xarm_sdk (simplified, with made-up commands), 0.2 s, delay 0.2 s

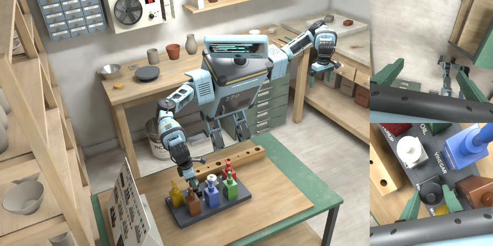R 583 -520 118, 4 20 -98, 97 -22 -1, 45. L 368 364 278, 0 0 -100, 0 -100 0, 110. Base. Camera 1616 -870 1238, -77 26 -58, 38 92 -10
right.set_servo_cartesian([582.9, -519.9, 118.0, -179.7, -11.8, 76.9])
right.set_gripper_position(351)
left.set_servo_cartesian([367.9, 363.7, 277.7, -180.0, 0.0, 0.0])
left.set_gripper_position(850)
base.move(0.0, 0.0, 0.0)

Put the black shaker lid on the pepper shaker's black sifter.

right.set_servo_cartesian([582.9, -520.0, 103.8, -179.7, -11.8, 76.9])
right.set_gripper_position(275)
left.set_servo_cartesian([367.7, 363.7, 277.7, -180.0, 0.0, 0.0])
base.move(-0.1, 0.0, 0.0)
